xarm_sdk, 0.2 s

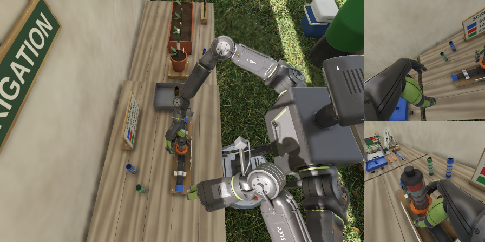R 500 -4 101, -40 58 -71, 83 56 0, 70, tips 15 4 125, 24 89 126, 6 89 126, -10 40 66, -22 39 59. L 419 219 363, 0 0 -100, -99 -17 0, 75, tips 15 -2 124, 24 -92 126, 6 -92 126, -10 -40 66, -21 -39 59. Base. Camera 504 276 983, -1 -44 -90, -100 1 1
right.set_servo_cartesian([500.2, -4.2, 100.8, 179.8, -44.7, 124.5])
right.set_gripper_position(622)
right.move_thumb(15.2, 3.9, 124.6)
right.move_index(24.1, 89.2, 125.8)
right.move_middle(6.4, 89.2, 125.5)
right.move_ring(-9.8, 40.4, 65.8)
right.move_little(-21.5, 39.4, 59.3)
left.set_servo_cartesian([419.0, 218.5, 362.7, -180.0, 0.2, -80.2])
left.set_gripper_position(666)
left.move_thumb(14.8, -1.7, 124.5)
left.move_index(24.3, -92.0, 125.6)
left.move_middle(6.0, -91.8, 125.6)
left.move_ring(-9.8, -40.3, 65.9)
left.move_little(-21.4, -39.1, 59.4)
base.move(0.0, 0.0, 0.0)

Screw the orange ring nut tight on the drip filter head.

right.set_servo_cartesian([497.8, -3.7, 100.7, 180.4, -45.1, 142.6])
right.set_gripper_position(623)
right.move_thumb(15.4, 3.7, 124.6)
right.move_index(24.0, 89.3, 125.8)
right.move_middle(6.4, 90.0, 125.5)
right.move_little(-21.7, 39.4, 58.8)
left.set_servo_cartesian([418.8, 218.8, 362.5, -180.0, 0.2, -80.2])
left.set_gripper_position(667)
left.move_thumb(14.9, -1.6, 124.5)
left.move_index(24.2, -92.2, 125.6)
left.move_ring(-9.8, -40.4, 65.7)
left.move_little(-21.2, -39.2, 59.2)
